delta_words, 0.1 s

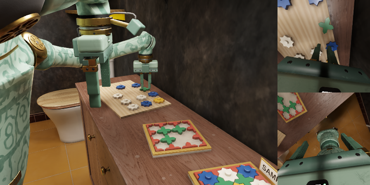R -86 168 457, 0 100 0, -4 0 -100, 110. L 25 356 1011, 0 100 -1, 100 0 -3, 22. Base. Camera 1169, -1 36 93, 100 3 0

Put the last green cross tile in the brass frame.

R right 0 L left 5 down 7 away 33 cw 1 B500500500
